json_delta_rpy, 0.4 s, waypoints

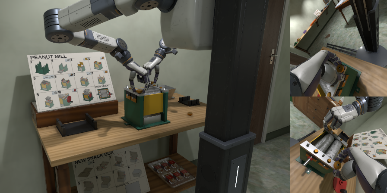R 479 -85 978, 0 -1 -100, -4 100 -1, 31, tips 14 24 125, 24 69 126, 6 70 125, -10 40 62, -21 39 56. L 357 71 978, 0 0 -100, 58 81 0, 32, tips 14 -23 124, 23 -70 125, 7 -70 125, -10 -41 62, -21 -39 57. Base. Camera -586 644 1261, 81 -52 -28, -54 -84 1

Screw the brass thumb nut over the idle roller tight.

{"right": {"position": {"x": 0.7, "y": 1.6, "z": 0.0}, "rotation": {"roll": 0.3, "pitch": 0.0, "yaw": 42.4}, "thumb": {"thumb_x": 0.6, "thumb_y": 0.0, "thumb_z": 0.2}, "index": {"index_x": 0.0, "index_y": 0.1, "index_z": 0.0}, "middle": {"middle_x": 0.1, "middle_y": 0.1, "middle_z": 0.0}, "ring": {"ring_x": 0.0, "ring_y": 0.0, "ring_z": 2.5}, "little": {"little_x": 0.6, "little_y": 0.2, "little_z": 2.8}}, "left": {"position": {"x": -1.8, "y": 0.2, "z": -0.2}, "rotation": {"roll": -0.2, "pitch": -0.1, "yaw": 40.3}, "thumb": {"thumb_x": 0.1, "thumb_y": -0.1, "thumb_z": 0.0}, "index": {"index_x": 0.2, "index_y": -0.4, "index_z": -0.6}, "middle": {"middle_x": 0.0, "middle_y": -0.2, "middle_z": -0.4}, "ring": {"ring_x": 0.0, "ring_y": 0.1, "ring_z": 3.1}, "little": {"little_x": 0.0, "little_y": 0.0, "little_z": 2.0}}}
